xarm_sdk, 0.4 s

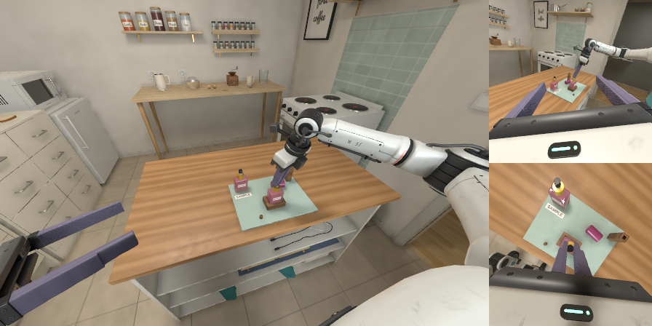R 500 -332 933, 24 7 -97, 29 -96 0, 15. L 402 98 1085, 33 -94 -10, -89 -35 29, 128. Camera 149 -36 1354, 72 -33 -60, -42 -91 0
right.set_servo_cartesian([500.0, -332.3, 932.7, 179.8, -14.6, 16.6])
right.set_gripper_position(100)
left.set_servo_cartesian([401.7, 98.2, 1085.2, 109.6, -72.0, 0.6])
left.set_gripper_position(850)

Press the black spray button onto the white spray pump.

right.set_servo_cartesian([499.9, -332.2, 929.3, 179.5, -14.4, 16.7])
right.set_gripper_position(0)
left.set_servo_cartesian([401.6, 98.3, 1085.0, 109.6, -72.0, 0.6])
